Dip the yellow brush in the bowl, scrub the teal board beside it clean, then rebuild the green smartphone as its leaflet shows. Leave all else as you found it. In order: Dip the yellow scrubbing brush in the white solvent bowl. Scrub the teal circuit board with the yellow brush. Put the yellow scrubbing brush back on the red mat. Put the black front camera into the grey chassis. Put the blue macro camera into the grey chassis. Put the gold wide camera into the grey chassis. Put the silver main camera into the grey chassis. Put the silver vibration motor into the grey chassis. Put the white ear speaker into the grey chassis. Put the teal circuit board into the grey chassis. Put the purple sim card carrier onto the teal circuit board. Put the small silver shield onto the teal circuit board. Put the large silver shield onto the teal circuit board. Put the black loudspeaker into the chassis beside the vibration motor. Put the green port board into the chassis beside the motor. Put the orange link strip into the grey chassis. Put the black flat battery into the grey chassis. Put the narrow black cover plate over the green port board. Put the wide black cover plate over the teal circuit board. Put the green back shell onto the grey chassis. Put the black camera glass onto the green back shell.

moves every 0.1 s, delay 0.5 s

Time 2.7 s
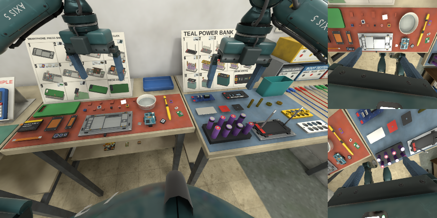C543 R551553330500600499600500492110e606530290 L453549337500600499600500492110e398526299

hold
B500502503
B500508512
B500517525
B499525536
B499530543
B499532546
B499531546
B499528541
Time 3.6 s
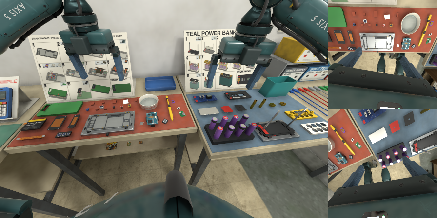C543 R546553331500600499600500494110e602530293 L449549336500600499600500494110e394526297

B499522533
B499515522
B500506510
hold
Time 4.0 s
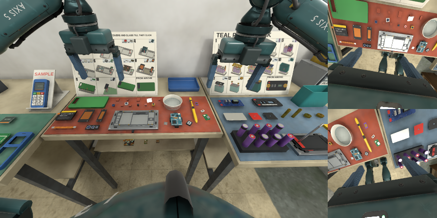C543 R541552332500600499600500496110e598530294 L444549335500600499600499495110e389526295

hold
hold
hold
hold
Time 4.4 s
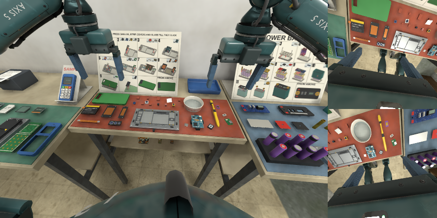C543 R547552326500600499600500492110e603529287 L450549333501600499600499492110e394526296

hold
R503511504502500500460e506498495
R506524509504500500460e511495490
R510537514506500499460e515494486
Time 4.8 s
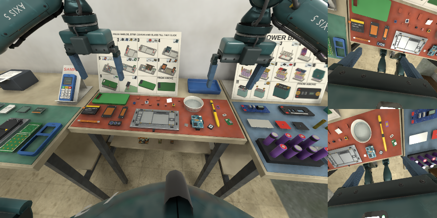C542 R550552331500600499600500494110e606529292 L453548337500600499600500493110e397525298

R511543517508500499460e514502488
R512547519508500500460e513511490
R512546518508500500460e510517493
R510538515507500499460e508516494
R507528510505500499468e505513496
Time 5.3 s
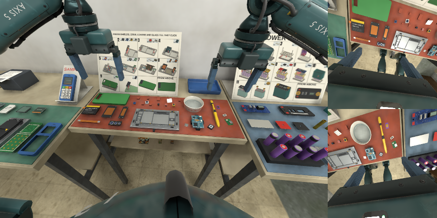C543 R550559329500600503600500492096e607528283 L451549334500600499600500491110e395526296

R504515505503500500500e504508497
hold
hold
hold
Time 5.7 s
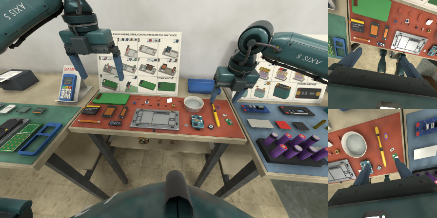C543 R554578336501599514600500492060e611533280 L451548334500600499600500491110e395526296

R500500501
hold
hold
hold
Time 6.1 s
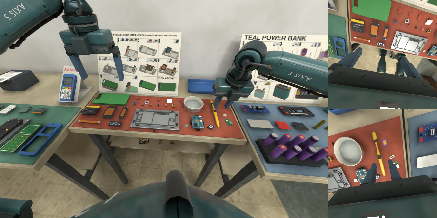C542 R558583343501598517600500494032e615536285 L453548336500600499600500493110e397525298

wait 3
R497510504507501499494
R495519508513501499500
R495522507512500500500
R497519504508500500500
R499517502
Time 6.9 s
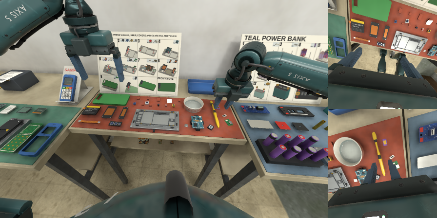C543 R556584338501598517600500492032e612536279 L451549334500600499600500491110e395526296

R500515501
R500510500
R500503500500499500474
R500500500
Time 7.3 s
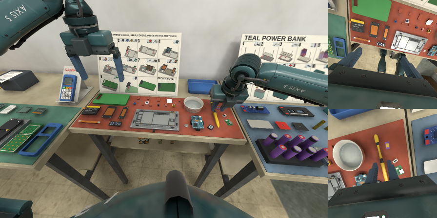C543 R554591340502595531600500491026e613540278 L451549334500600499600500491110e395526296

R500500500500500500500
hold
hold
hold
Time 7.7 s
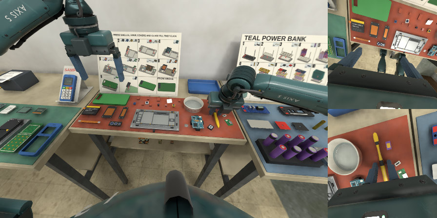C542 R556596346502595533600500493026e616542284 L453549337500600499600500493110e397526298

hold
hold
R500487500
R498474500
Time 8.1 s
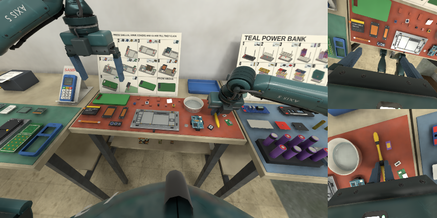C542 R556596346502595533600500493012e616542284 L453549337500600499600500493110e397526298

R492466500496498500500
R483469500490494499500
R470474502482489499500
R460481502477485499500
R460486501477485499500
R468490500482488499500
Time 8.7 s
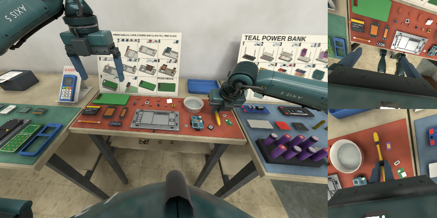C542 R555589346502595532600500493012e615538285 L453549337500600499600500493110e397526298

R482494500490493500500
hold
hold
hold
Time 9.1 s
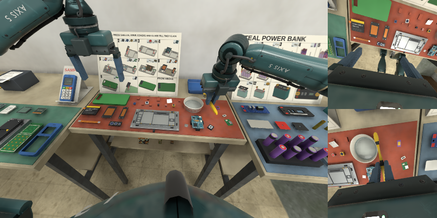C542 R542579346500600506599499511012e599533298 L453549337500600499600500493110e397526298

hold
hold
hold
R501501500
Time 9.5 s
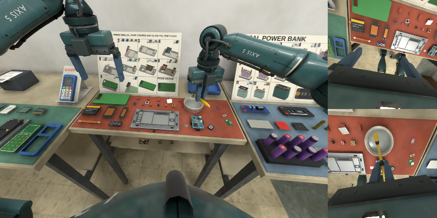C543 R534577341501600493598501518012e590532295 L451549334500600499600500491110e395526296

hold
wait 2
R500510500
R500520500
R500526500
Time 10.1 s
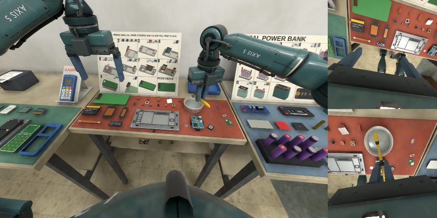C543 R534577341501600494598501517012e590533295 L451549334500600499600500491110e395526296

R500523501
R500514500
hold
hold
hold
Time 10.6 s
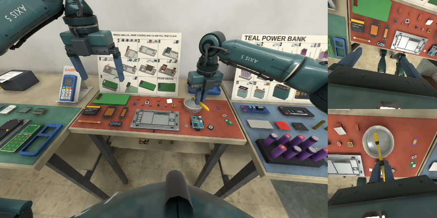C543 R534584341501600494598500517012e590536295 L451549334500600499600500491110e395526296

hold
hold
R500489500
R500479499
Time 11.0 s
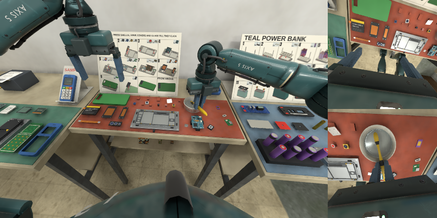C543 R534588341500600494598501517012e591538295 L451549334500600499600500491110e395526296

R501475495501497500500
R502480487503494501500
R505490474506488502500
R508501463508483504500
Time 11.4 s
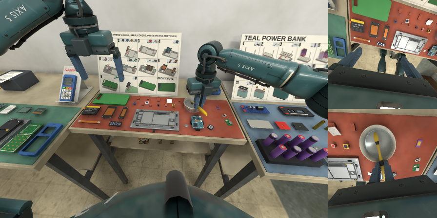C543 R534586341500600494598501517012e591537295 L451549334500600499600500491110e395526296

R509506457509480505500
R508508458509480504500
R506510463508482503500
R505513472505486503500e521506479
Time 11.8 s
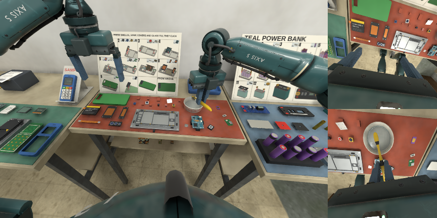C543 R535578336500600499597501526012e596534292 L451549334500600499600499491110e395526296

R503517485502492502500
R501519494
R500514499500500500500
hold
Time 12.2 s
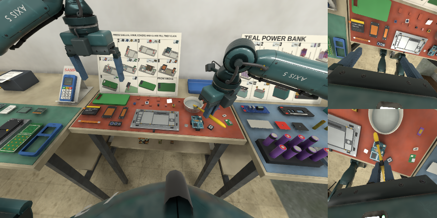C542 R541581324492599511585501553012e613537287 L453549337500600499600499493110e397526298

hold
hold
hold
R500504500
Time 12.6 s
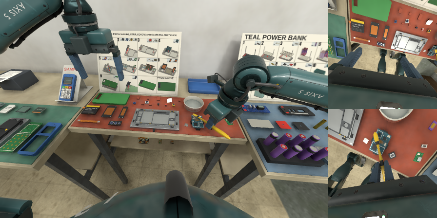C542 R542587320490599512581501559012e617539283 L453548337500600499600500493110e398525298

R501508500
R504507500
R508503499
R510502499
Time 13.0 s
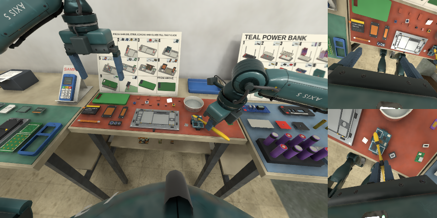C543 R539587315490599513582501557012e614539277 L451548334500600499600500491110e395526296

R509502499
R503501500
R496501501
R491501501
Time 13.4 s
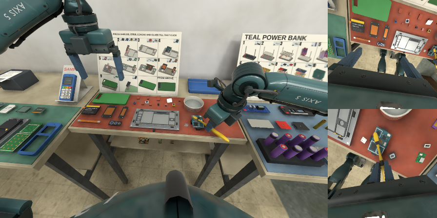C543 R541589315489599513582501557012e615540276 L451548334500600499600500491110e395526296

R490501501
R497501500
R505501500
R510501499
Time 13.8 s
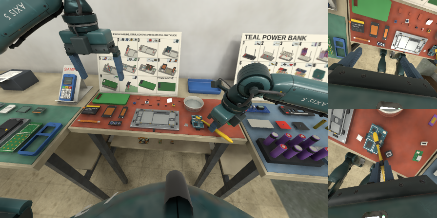C542 R545589320490599513581501558012e619540281 L453548337500600499600500493110e398525298

R509501499
R503501500
R495501501
R491501501
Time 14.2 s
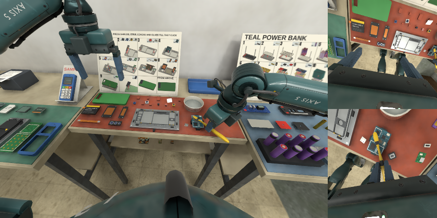C543 R541590315489599513582501557012e615541276 L451548334500600499600500491110e395526296

R491500501
R498500500
R505501500
R509501499
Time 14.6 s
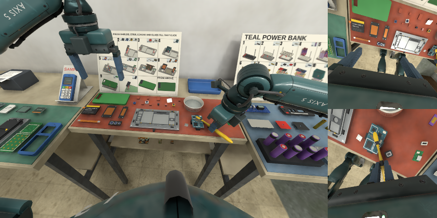C542 R545589320490599513581501558012e619540281 L453548337500600499600500493110e398525298

R509501499
R502501500
R495501501
R491501501
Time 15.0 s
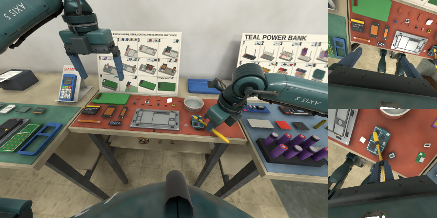C543 R541590315490599513582501557012e615541276 L451548334500600499600500491110e395526296

R491501501
R497501500
R505501500
R510501499
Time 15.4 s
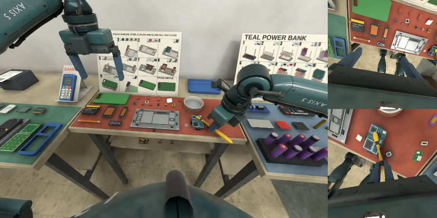C542 R545590320490599513581501558012e619541281 L453548337500600499600500493110e398525298

R509501499
R503501500
R495501500
R491501501
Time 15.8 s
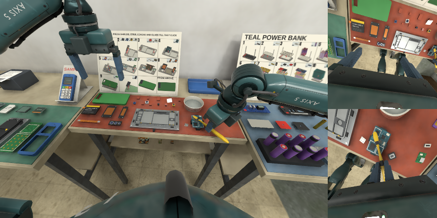C543 R541590315490599513582501557012e615541276 L451548334500600499600500491110e395526296

R490500501
hold
R497501500
hold
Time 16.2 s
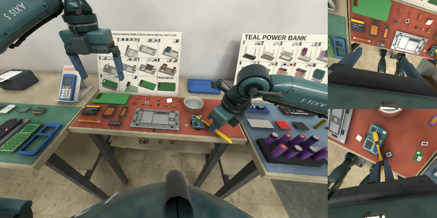C543 R542590315490599513582501557012e616541275 L451548334500600499600500491110e395526296

hold
R502493500
R506487500e503491497
R514485499498500498500e506490494
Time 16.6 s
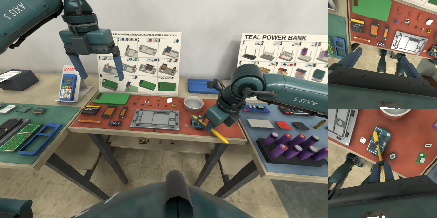C543 R540590315490599513582501557012e614541277 L451548334500600499600500491110e395526296

R521488498496500497500e507491490
R523491498495500497500
R520494498496500497500
R512496499
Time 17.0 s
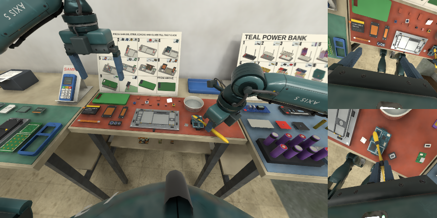C543 R541588315490599513582501557012e615540276 L451548334500600499600500491110e395526296

R504498500499500499500
hold
hold
R502503514503511501500
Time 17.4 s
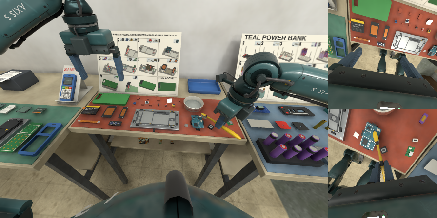C542 R551584319494600507581501559012e621537279 L453548337500600499600500493110e397525298

R505506529506522501500
R506508541507530502500
R507508545508534502500
R507508544509535502500
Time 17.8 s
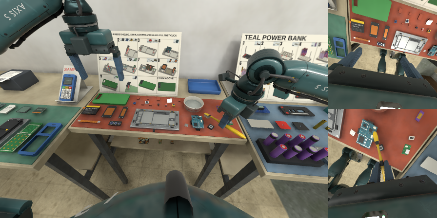C543 R550583314495600506582501557012e618537272 L451549334500600499600500491110e395526296

R507509538509532502500
R505511526506520501500
R502513514
R501515505
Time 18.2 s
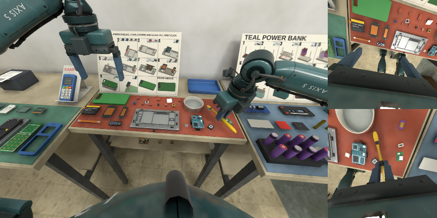C542 R554586334497599516597499524012e618538282 L453548337500600499600500493110e397525298

R500515502501500500500
R500510500
hold
hold
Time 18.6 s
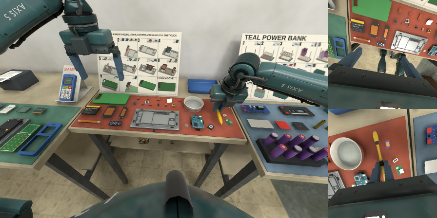C543 R554591340502597524600500491012e612541279 L451549334500600499600500491110e395526296

hold
hold
hold
hold
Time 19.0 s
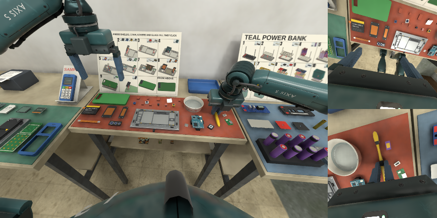C542 R556595346502597525600500493012e615543285 L453548337500600499600500493110e397525298

hold
R500499500500500500515
R500499500500500500512
hold
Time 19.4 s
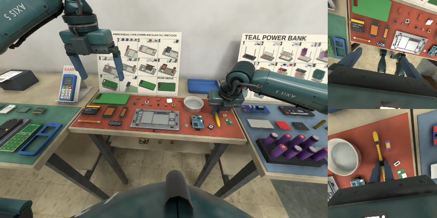C543 R554595341502597525600500491012e612543279 L451549334500600499600500491110e395526296

hold
hold
hold
R499488500 L510508505500500500460e504496502
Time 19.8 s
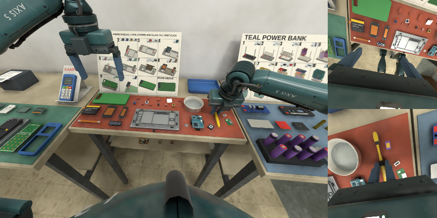C543 R554595341502597525600500491024e612543279 L451549334500600499600500491110e395526296

R500475500 L521517510500499500460e510490505
R502466498 L531525515500499500460e518485509
R507465495498500500500 L536529517500498500460e523491513
R518467487495500501500 L539531519501498500460e529500518
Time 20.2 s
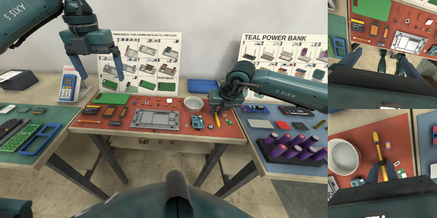C543 R554595341502597525600500491024e612543279 L451549334500600499600500491110e395526296

R529469479491500501500 L540533519501498500460e533507520
R536470473490500501500 L541533519501498500460
R537471471489500501500 L541533519501498500460
R538470471489500501500e515488477 L541533519501498499467
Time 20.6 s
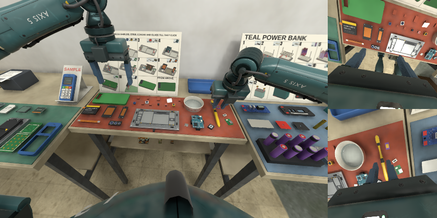C543 R556582340502597525600500491024e612538279 L462558339500600499600500493080e402521300

R537472472490500501500e513489478 L539532519
R531476476491500501500e510492482 L532527516501499500500
R523483482493500500500e506491487 L524520511500499500500
R512490491496500500500 L514511506
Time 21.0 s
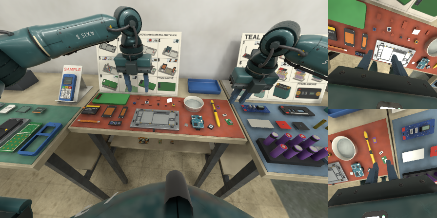C542 R571569335500599512600500493024e622533276 L480571350499600499600501498044e419525310

hold
R501500500
hold
hold
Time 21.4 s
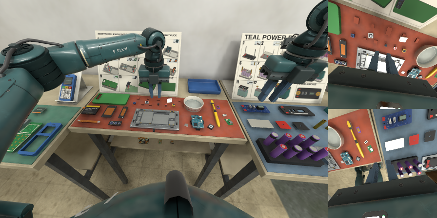C542 R584559326499600500600501493024e627529268 L494582357499600500600501500020e432530315

hold
hold
hold
L498504504500504500494
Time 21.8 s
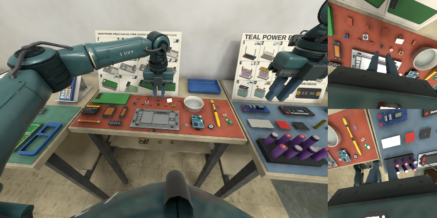C543 R583558319499600499600501491024e624528261 L493583354500600500600500498020e431531312

L496507507499507500500
L496512506499506500500
L499513502
L500514500
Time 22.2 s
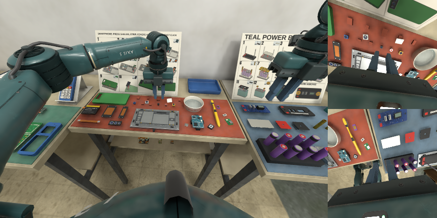C543 R583559319499600499600501491024e624528261 L493583354500600500600500498020e431531312

L500514500
L500515500
L500514500
L500508500
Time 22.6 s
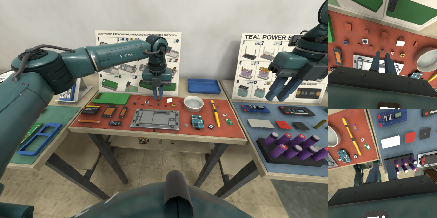C543 R583559319499600499600500491024e624528261 L492587356500600499600500491014e432533312

L500503500500500500495
hold
hold
hold
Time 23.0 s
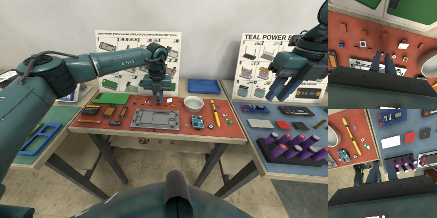C543 R583559319499600499600500491024e624528261 L492593356500600499600500491014e432536313

L500500500500500500497
hold
hold
hold
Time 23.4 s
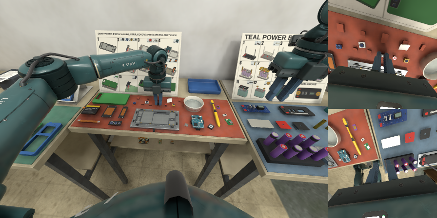C543 R583559319499600499600500491024e624528261 L492594356500600499600500491009e432536313

L499488498
L495477494
L486479481
L475490468
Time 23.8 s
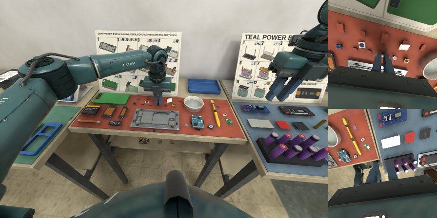C543 R583559319499600499600500491024e624528261 L492594356500600499600500491008e432536313

L468497459
L467499457
L471501461
L476504468
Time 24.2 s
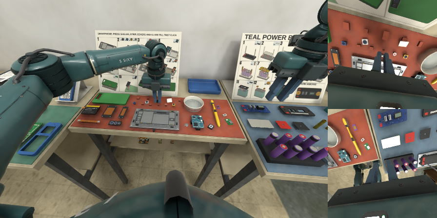C542 R585558325499600499600501493024e627528268 L491587356500600499600500493008e430533314

L485509480
L492514490
L497511496
hold
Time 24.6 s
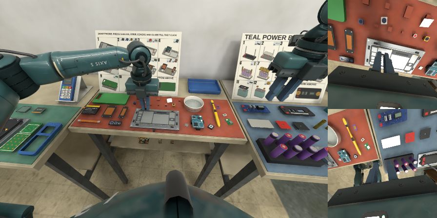C543 R583558319499600499600501491024e624528261 L477587336500600499600500491008e409533306

hold
hold
hold
hold
